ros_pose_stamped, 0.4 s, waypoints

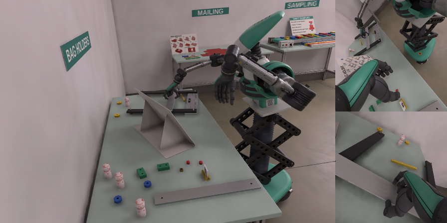R 549 -357 33, -7 20 -98, 96 -26 -12, 30, tips 16 16 110, 15 79 111, 6 45 63, -10 43 56, -22 42 51. L 386 398 307, 1 28 -96, 3 96 28, 59, tips 15 -10 125, 21 -84 126, 4 -84 126, -12 -84 122, -28 -86 109. Base. Camera 749 1300 717, -9 -90 -43, -99 13 -7
right_pose: {position: {x: 0.5490, y: -0.3571, z: 0.0330}, orientation: {x: -0.794, y: -0.598, z: -0.034, w: 0.102}}
right_gripper: {position: 0.0304}
right_thumb: {thumb_x: 0.0158, thumb_y: 0.0162, thumb_z: 0.1097}
right_index: {index_x: 0.0154, index_y: 0.0786, index_z: 0.1106}
right_middle: {middle_x: 0.0062, middle_y: 0.0446, middle_z: 0.0626}
right_ring: {ring_x: -0.0101, ring_y: 0.0434, ring_z: 0.0556}
right_little: {little_x: -0.0219, little_y: 0.0417, little_z: 0.0508}
left_pose: {position: {x: 0.3862, y: 0.3976, z: 0.3065}, orientation: {x: 0.014, y: 0.990, z: 0.143, w: 0.003}}
left_gripper: {position: 0.0591}
left_thumb: {thumb_x: 0.0146, thumb_y: -0.0097, thumb_z: 0.1248}
left_index: {index_x: 0.0210, index_y: -0.0836, index_z: 0.1257}
left_middle: {middle_x: 0.0037, middle_y: -0.0838, middle_z: 0.1258}
left_ring: {ring_x: -0.0124, ring_y: -0.0838, ring_z: 0.1219}
left_little: {little_x: -0.0275, little_y: -0.0862, little_z: 0.1090}
base: {forward: 0.0000, left: 0.0000, turn_left: 0.000}

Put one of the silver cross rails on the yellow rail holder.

right_pose: {position: {x: 0.5484, y: -0.3551, z: 0.0327}, orientation: {x: -0.790, y: -0.603, z: -0.034, w: 0.101}}
right_gripper: {position: 0.0161}
right_thumb: {thumb_x: 0.0172, thumb_y: 0.0398, thumb_z: 0.1001}
right_index: {index_x: 0.0193, index_y: 0.0561, index_z: 0.1020}
right_middle: {middle_x: 0.0062, middle_y: 0.0447, middle_z: 0.0625}
right_ring: {ring_x: -0.0103, ring_y: 0.0437, ring_z: 0.0553}
right_little: {little_x: -0.0212, little_y: 0.0408, little_z: 0.0517}
left_pose: {position: {x: 0.3857, y: 0.3980, z: 0.3066}, orientation: {x: 0.014, y: 0.990, z: 0.141, w: 0.005}}
left_gripper: {position: 0.0588}
left_thumb: {thumb_x: 0.0147, thumb_y: -0.0098, thumb_z: 0.1248}
left_index: {index_x: 0.0210, index_y: -0.0838, index_z: 0.1258}
left_middle: {middle_x: 0.0037, middle_y: -0.0840, middle_z: 0.1258}
left_ring: {ring_x: -0.0133, ring_y: -0.0840, ring_z: 0.1219}
base: {forward: 0.0001, left: -0.0003, turn_left: 0.000}
